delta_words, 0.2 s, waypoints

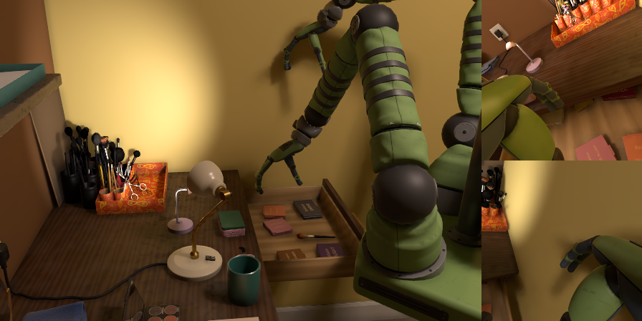R 212 270 1459, 0 100 0, -78 0 62, 118, tips 15 -28 141, 23 110 144, 6 110 144. L 128 606 1285, 0 100 0, 93 0 37, 118, tips 15 28 140, 23 -110 144, 6 -110 144. Camera 765, 0 38 93, 100 -1 0

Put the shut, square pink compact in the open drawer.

done
